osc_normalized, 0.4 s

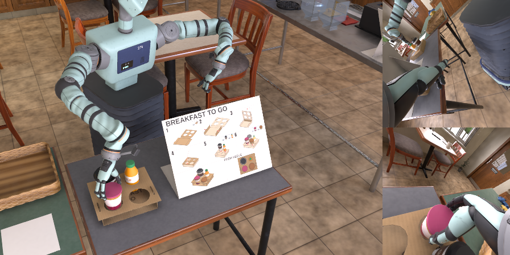R 663 -493 893, 9 8 -99, 25 -97 -5, 65, tips 13 -1 105, 18 77 105, 3 76 105. L 407 244 882, -1 10 -99, -14 98 10, 0, tips 54 -81 67, 19 -56 81, 4 -58 86. Base. Camera 1526 -914 1853, -59 54 -60, 67 74 1

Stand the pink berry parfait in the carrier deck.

[-0.006, 0.000, -0.049, 0.000, 0.000, 0.000, -0.24, 0.000, 0.000, 0.000, 0.000, 0.000, 0.000, 0.000, 0.000, 0.000, 0.000, 0.000, 0.000, 0.000, 0.000, 0.000, 1.00, 0.000, 0.000, 0.000, 0.000, 0.000, 0.000, 0.000, 0.000, 0.000, 0.000, 0.000, 0.000]
